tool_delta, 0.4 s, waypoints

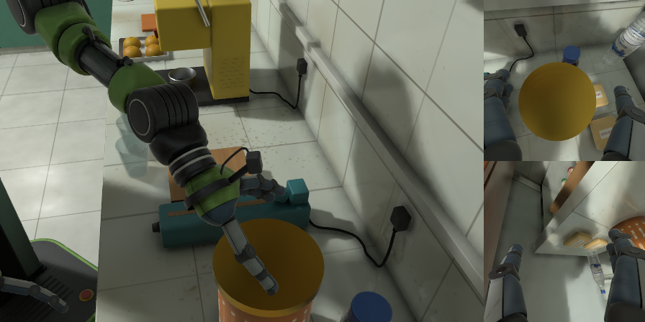R -333 636 328, 52 79 -32, 62 -9 78, 126, tips 0 -75 146, 12 74 147, -12 74 147. L 51 486 409, 72 69 -6, -9 0 -100, 126, tips 0 86 139, 12 -84 140, -12 -84 140. Camera 1580, 1 65 76, 100 -1 0

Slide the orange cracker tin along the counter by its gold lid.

R500502501500496500500 L501505501500501500500t500500500i500500500m500500500
